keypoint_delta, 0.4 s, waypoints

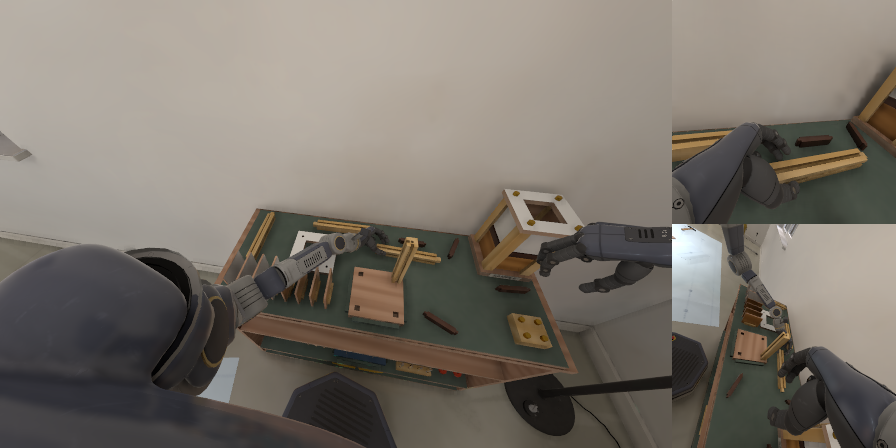R 411 365 186, 0 100 0, -79 0 61, 44, tips 15 17 124, 24 76 125, 6 76 125, -10 40 66, -21 39 59. L 178 693 476, 75 65 -17, -22 1 -97, 39, tips 15 -20 125, 24 -74 126, 6 -74 125, -10 -40 66, -21 -39 60. Base. Camera 752, 0 76 65, 100 0 0

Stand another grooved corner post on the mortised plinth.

R500500500t500500500m500500500r500500499l500500500 L500522500503500516496500488t500493500i500509500m500508500r500500500l500500500 B500500500
